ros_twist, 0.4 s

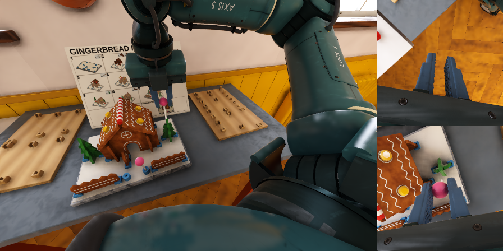R 385 -143 181, 24 -10 -97, -35 -94 1, 22. L 348 390 291, 0 1 -100, -94 -35 0, 15. Base. Head -32 43. Camera 100 -44 363, 62 -39 -68, -53 -85 0

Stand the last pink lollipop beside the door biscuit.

right_twist: {linear: {x: -0.081, y: 0.217, z: 0.015}, angular: {x: 0.01, y: 0.00, z: 0.21}}
right_gripper: {position: 0.020}
left_twist: {linear: {x: 0.000, y: 0.000, z: 0.000}, angular: {x: 0.00, y: 0.00, z: 0.00}}
left_gripper: {position: 0.015}
cmd_vel: {linear: {x: 0.000, y: 0.000}, angular: {z: 0.000}}
head: {pan: 0.00, tilt: 0.00}
